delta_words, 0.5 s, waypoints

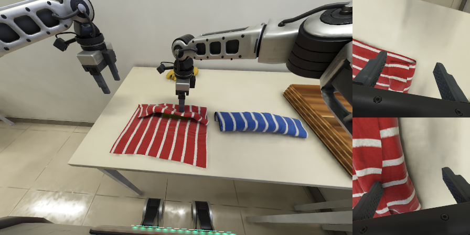R 25 336 390, 0 100 0, 8 0 100, 95. L -240 244 383, 0 100 0, 8 0 100, 76. Base. Head 3 49. Camera 385, 0 75 66, 100 0 0

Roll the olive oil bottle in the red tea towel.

R left 1 down 1 near 18 open 1 L right 0 B500500500 E500500
